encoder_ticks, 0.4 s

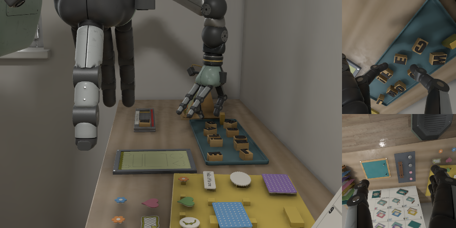R joints 6 124 -9 121 -69 28 32, 366 -482 292, 0 0 -100, 0 100 0, 126, tips 0 -75 145, 23 74 147, 0 74 147, -23 74 147. L joints 98 41 -120 85 -66 10 -7, 567 306 77, -4 -2 -100, 77 63 -4, 45, tips 0 33 144, 23 -103 129, 0 -31 146, -23 -102 129. Torso joints 782. Base. Camera 434 -887 398, 1 96 -26, 100 -1 1
2113,3463,1941,3428,1267,2361,2411,126,0,-75,145,23,74,147,0,74,147,-23,74,147,3160,2517,681,3011,1294,2166,1967,45,0,33,144,23,-103,129,0,-31,146,-23,-102,129,782,0,0,2048

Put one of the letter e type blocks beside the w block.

2114,3463,1941,3428,1267,2361,2411,126,0,-75,145,23,74,147,0,74,147,-23,74,147,3147,2497,671,2985,1310,2169,1909,46,0,33,145,23,-102,129,0,-31,146,-23,-102,130,782,0,0,2048
